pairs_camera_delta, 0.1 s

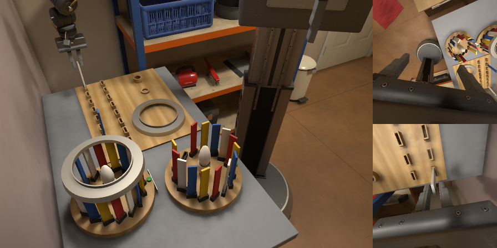R -473 -262 1169, -1 73 68, -89 31 -34, 20. L 287 -157 483, 0 73 68, -99 -10 10, 110. Base. Camera 759, 0 -73 -68

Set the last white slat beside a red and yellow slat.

R: position x=+3 y=+8 z=+6 grip=-20 | L: position x=+1 y=+0 z=+0 | base forward=+0 left=+0 turn_left=+0.0
